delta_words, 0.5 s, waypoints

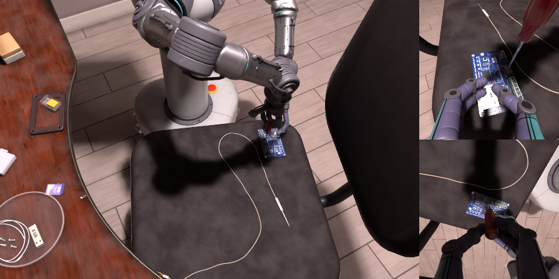R 153 742 519, 2 100 4, -54 -2 84, 6, tips 0 -8 95, 8 10 96, -8 8 96. L 182 830 552, -10 64 -76, -99 1 14, 5, tips 0 8 96, 8 -8 96, -8 -8 97. Camera 1344, 0 85 53, 100 0 0

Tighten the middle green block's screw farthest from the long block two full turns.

R right 3 down 1 away 2 tipnear 2 cw 28 tipleft 2 close 6t500518490i500481490m500489495 L down 3 tipaway 0 open 3t500500500i500500500m500494503
